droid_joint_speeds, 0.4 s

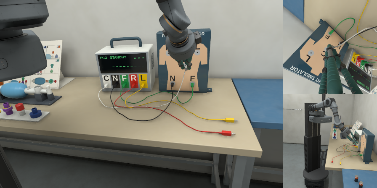R joints 65 -70 65 93 -43 -34 123, 691 25 170, 57 44 -69, -55 -42 -72, 15. Torso joints 911. Base. Camera 128 -581 432, 43 79 -43, 86 -51 -8

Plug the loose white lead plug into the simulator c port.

[-0.29, 0.36, 0.11, -0.18, -0.45, -0.11, 0.26, 1.00, 0.000, 0.000, 0.000, 0.000]
